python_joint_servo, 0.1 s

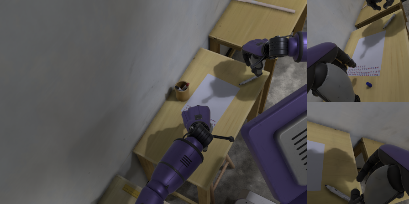R joints -32 70 28 128 40 -77 66, 537 -707 794, -4 3 -100, 81 -58 -5, 12, tips 29 55 195, 30 110 198, 11 76 129, -17 71 116, -38 69 104. L joints 82 6 -97 100 44 -54 50, 602 -254 791, 6 -6 -100, -53 84 -9, 121, tips 26 19 216, 27 -180 218, 11 -76 130, -17 -70 116, -37 -68 104. Torso joints 410. Camera 194 469 2432, 37 -39 -85, -85 -51 -14
right.servo_j([-0.562, 1.215, 0.482, 2.240, 0.694, -1.338, 1.151])
right.gripper.move(0.012)
right.move_thumb(0.029, 0.055, 0.195)
right.move_index(0.030, 0.110, 0.198)
right.move_middle(0.011, 0.076, 0.129)
right.move_ring(-0.017, 0.071, 0.116)
right.move_little(-0.038, 0.069, 0.104)
left.servo_j([1.427, 0.097, -1.691, 1.753, 0.771, -0.948, 0.877])
left.gripper.move(0.121)
left.move_thumb(0.026, 0.019, 0.216)
left.move_index(0.027, -0.180, 0.218)
left.move_middle(0.011, -0.076, 0.130)
left.move_ring(-0.017, -0.070, 0.116)
left.move_little(-0.037, -0.068, 0.104)
torso.move(0.410)

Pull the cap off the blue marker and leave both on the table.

right.servo_j([-0.572, 1.202, 0.509, 2.257, 0.669, -1.341, 1.151])
right.gripper.move(0.011)
right.move_index(0.030, 0.109, 0.197)
right.move_ring(-0.017, 0.070, 0.115)
right.move_little(-0.037, 0.069, 0.104)
left.servo_j([1.423, 0.135, -1.682, 1.809, 0.726, -0.940, 0.897])
left.move_index(0.027, -0.183, 0.218)
left.move_little(-0.037, -0.069, 0.104)
torso.move(0.411)
